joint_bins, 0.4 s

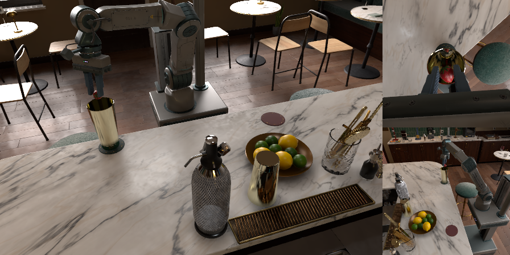R joints -7 33 -86 79 -143 -90 -34, 412 -355 233, 10 -10 -99, -63 -78 1, 26. Torso joints 568. Camera 1311 -279 706, -77 21 -60, 28 96 -4

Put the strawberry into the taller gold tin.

125 128 125 130 125 123 133 58 128
